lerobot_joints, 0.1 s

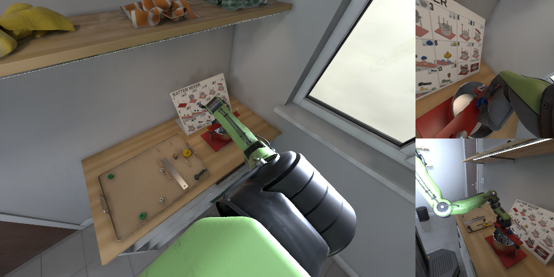R joints 18 36 85 -90 65, 505 -501 159, -1 -1 -100, 29 -96 1, 5, tips 18 32 107, 19 59 108, 7 45 63, -10 43 56. Torso joints 819. Base. Head -41 53. Camera 106 -49 766, 46 -40 -80, -65 -76 0
{"j1.pos": 18.0, "j2.pos": 36.1, "j3.pos": 84.5, "j4.pos": -89.7, "j5.pos": 65.4, "grip.pos": 5, "thumb_x.pos": 18.3, "thumb_y.pos": 32.3, "thumb_z.pos": 106.6, "index_x.pos": 18.8, "index_y.pos": 59.3, "index_z.pos": 108.4, "middle_x.pos": 6.6, "middle_y.pos": 44.8, "middle_z.pos": 62.8, "ring_x.pos": -10.0, "ring_y.pos": 42.8, "ring_z.pos": 55.5, "t1.pos": 819.0, "forward.pos": 0.0, "left.pos": 0.0, "turn_left.pos": 0.0, "pan.pos": -40.8, "tilt.pos": 52.7}

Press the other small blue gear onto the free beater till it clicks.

{"j1.pos": 18.0, "j2.pos": 36.1, "j3.pos": 84.5, "j4.pos": -89.7, "j5.pos": 65.4, "grip.pos": 11, "thumb_x.pos": 18.3, "thumb_y.pos": 27.3, "thumb_z.pos": 107.6, "index_x.pos": 17.8, "index_y.pos": 63.3, "index_z.pos": 107.4, "middle_x.pos": 6.6, "middle_y.pos": 44.8, "middle_z.pos": 62.7, "ring_x.pos": -10.0, "ring_y.pos": 42.3, "ring_z.pos": 55.5, "t1.pos": 819.0, "forward.pos": 0.0, "left.pos": 0.0, "turn_left.pos": 0.0, "pan.pos": -40.8, "tilt.pos": 52.7}
